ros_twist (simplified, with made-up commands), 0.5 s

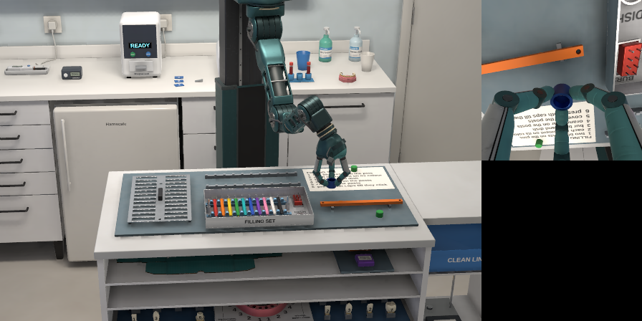R 592 53 81, -7 9 -99, -81 -59 0, 24, tips 0 -20 151, 17 10 151, -17 10 151. Base. Camera 2624 -856 1139, -87 26 -41, 29 96 0

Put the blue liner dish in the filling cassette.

twist: {linear: {x: 0.129, y: -0.196, z: -0.002}, angular: {x: 0.01, y: 0.01, z: -0.44}}
gripper: {position: 0.009}
thumb: {thumb_x: 0.000, thumb_y: 0.000, thumb_z: 0.000}
index: {index_x: 0.000, index_y: 0.000, index_z: 0.000}
middle: {middle_x: 0.000, middle_y: 0.000, middle_z: 0.000}
cmd_vel: {linear: {x: 0.000, y: 0.000}, angular: {z: 0.000}}
